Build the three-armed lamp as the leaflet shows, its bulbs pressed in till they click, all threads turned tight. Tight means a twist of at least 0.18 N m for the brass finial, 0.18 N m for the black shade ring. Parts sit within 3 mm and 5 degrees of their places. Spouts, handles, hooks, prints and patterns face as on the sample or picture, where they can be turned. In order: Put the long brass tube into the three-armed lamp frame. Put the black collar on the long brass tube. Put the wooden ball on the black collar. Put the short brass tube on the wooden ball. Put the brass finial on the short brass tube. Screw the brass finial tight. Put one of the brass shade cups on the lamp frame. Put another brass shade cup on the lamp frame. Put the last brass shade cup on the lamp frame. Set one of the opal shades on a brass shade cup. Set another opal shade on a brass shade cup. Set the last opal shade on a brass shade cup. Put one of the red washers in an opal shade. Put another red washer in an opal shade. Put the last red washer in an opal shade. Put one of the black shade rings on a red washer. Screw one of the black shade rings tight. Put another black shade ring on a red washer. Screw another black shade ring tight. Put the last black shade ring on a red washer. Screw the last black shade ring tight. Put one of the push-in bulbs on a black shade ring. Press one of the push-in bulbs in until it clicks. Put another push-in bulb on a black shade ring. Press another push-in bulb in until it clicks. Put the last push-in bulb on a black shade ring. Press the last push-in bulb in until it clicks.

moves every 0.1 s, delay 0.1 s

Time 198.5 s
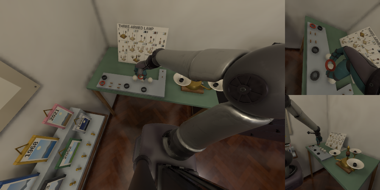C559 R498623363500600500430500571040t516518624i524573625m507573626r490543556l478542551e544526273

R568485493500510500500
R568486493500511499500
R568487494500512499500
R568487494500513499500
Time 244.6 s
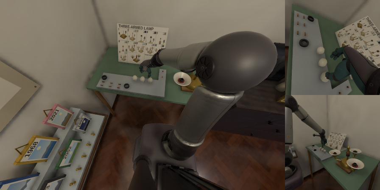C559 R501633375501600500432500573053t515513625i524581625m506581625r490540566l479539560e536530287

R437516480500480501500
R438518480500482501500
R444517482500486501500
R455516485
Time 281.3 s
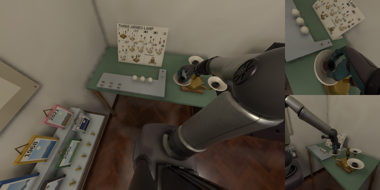C559 R568629363501600500462500593037t515519624i523571625m506571625r490543556l478542551e548527275

R500500499t500502500i500499500m500498500
R500498499t500499500i500501500m500501500
Rt500497500i500504500m500503500
Rt500497500i500504500m500504500
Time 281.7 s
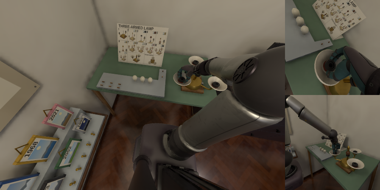C559 R568630363501600500462500593040t515517624i523572625m506572625r490543556l478542551e548527275

hold
R500498499t501500500i500503500m500504500r500498502l500499502
R500493499t500501500r500499504l501498503
R501487498501500500500r500497504l501498506
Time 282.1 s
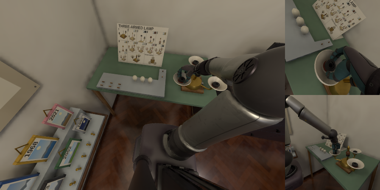C559 R568629363501600500462500593046t515515624i523577625m506576625r490542557l478541552e548527275

R506487496505500502500r500499506l500499503
R512490492509500504500r500499503l500500502
R518494489514500506500r500500502l500500502
R521495487516500507500r500500502
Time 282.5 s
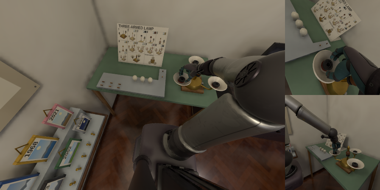C559 R570626362498600507462493592047t515516624i523578625m506578625r490540562l478540556e547527272

R521495488516500507500
R519496490514500506500r500500502l501500502
R513497493510500504500r500500502
hold
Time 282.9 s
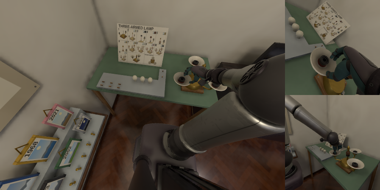C559 R576624359490597524463474589046t515516624i523578625m506578625r490540565l478539559e549527272

hold
hold
hold
Rt505502501i501504500m500501500
Rt528515499i501519499m501513502r500499505l500499501
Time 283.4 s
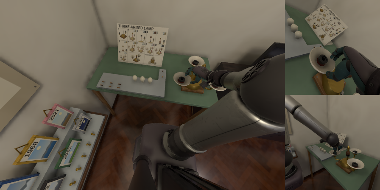C559 R577624359489596527464471588046t515516624i523578625m506578625r490540566l479540559e550527272

Rt549537487i502541491m500539500r498509535l499500516
Rt549558469i502554478m499560488r494551554l492520540
Rt524573454i502542477m498558477r493595532l482563537
Rt495556461i501521485m498537477r493595497l480578513
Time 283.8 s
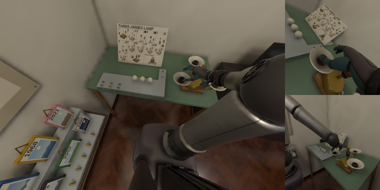C559 R577624359489596527464471588053t570559606i526626612m506627622r486564615l477546589e550527272

Rt485533476i500509492r498558477l485560489
Rt492510493i499500500m500503496l495525486
Rt496494505i493479517m499479515r501496503
Rt493478513i490445528m499432520r503451521l501484509
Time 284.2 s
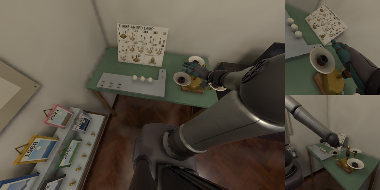C559 R577624359489596527464471588028t561601575i526639602m504651604r482643599l458618590e550527272

Rt481465513i493420521m501401489r506409502l512442510
Rt469456502i497431507m502419459r507410463l519424480
Rt471463496m503459452r505447451l516442460
Rt480478494r502485467l510477464
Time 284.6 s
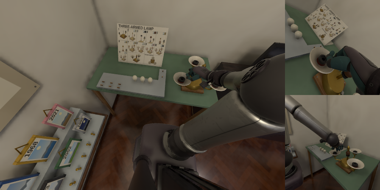C559 R577624359489596527464471589000t537562587i517557627m505548591r489545590l471547589e550527272

Rt492490497i500495498
Rt495497496i500497499r500500494l501500495
R500503499t498498497m500500499l500500496
R501509499t498498498i500498500
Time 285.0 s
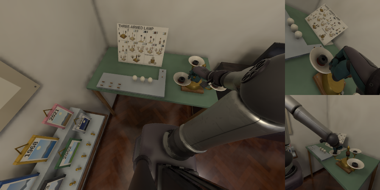C559 R577624359489596527464471588000t523546582i517549625m506543575r490540569l478538562e550527272

R501514499i500499500r500500498e505502511
R501517499
R491514497
R474509493
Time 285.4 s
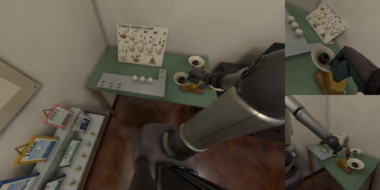C559 R577628358489596527463471588000t521544581i517548625m506543574r490540566l478538560e551527275

R462504494
R461501501
R466500514
R474499528i499506502
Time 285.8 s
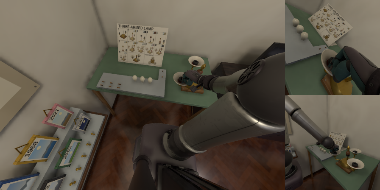C559 R567630358489596527464471589000t521544581i518541622m506543574r490540566l478538560e548527272

R492499533i499506502
R518500528i499507502
R534500514i499503501
R539500499i499503501
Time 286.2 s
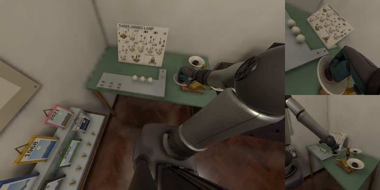C559 R565630367489596527463471588000t521544581i517550625m506543574r490540566l478538560e550527276

R533499484i500500501
R527499471
R509499467
R483500472i501495499
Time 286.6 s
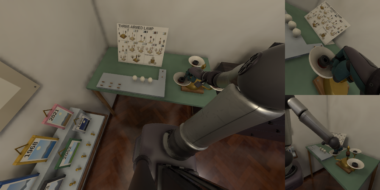C559 R576630362489596527464471589000t521544581i516554626m506543574r490540566l478538560e553528278

R465501485i501495499
R459501499
R465500514i499503501
R474498528i499504502
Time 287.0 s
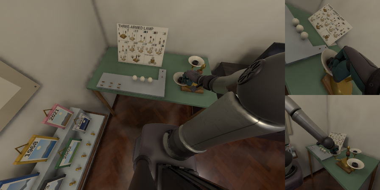C559 R567631358489596527464471589000t521544581i519541622m506543574r490540566l478538560e548527272

R492498532i499506503
R517500528i499507503
R534502515i499507502
R539501500
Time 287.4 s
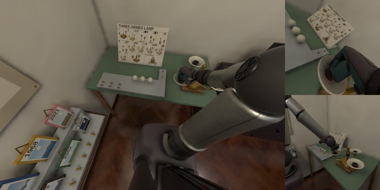C559 R565630367489596527463471588000t521544581i517549625m506543574r490540566l478538560e550527276

R534500485i499501500
R527498470i500498499
R509498466i500496499
R483501471i500496499
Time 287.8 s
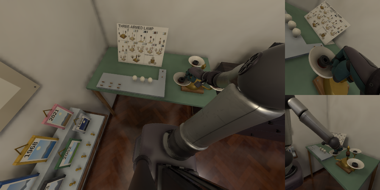C559 R576630362489596527464471589000t521544581i517551625m506543574r490540566l478538560e553528278

R465502485i500499500
R461502499
R466501514i499505502
R474498528i499506502
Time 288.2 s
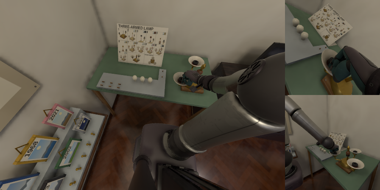C559 R567631358489596527464471589000t521544581i518541622m506543574r490540566l478538560e549527272

R492498533
R518500529i499506502
R534503515
R539502500i499505502
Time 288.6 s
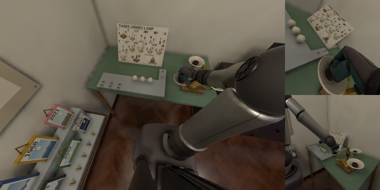C559 R565630367489596527463471588000t521544581i517549625m506543574r490540566l478538560e550527276

R534500484
R527497470
R519495469i501494498
R509496478i501492498
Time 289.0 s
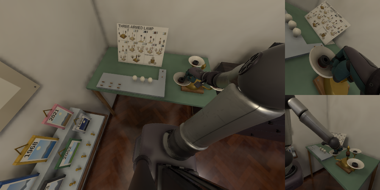C559 R576631362489596527464471589000t521544581i516554626m506543574r490540566l478538560e553528278

hold
hold
hold
R483503495
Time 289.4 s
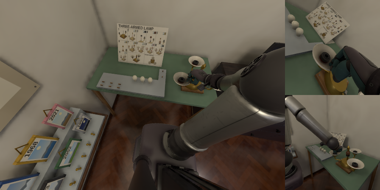C559 R577630359489596527464471588000t521544581i517548625m506543574r490540566l478538560e553528276

R467505492
R459504496
R462502506
R471499522i499505502
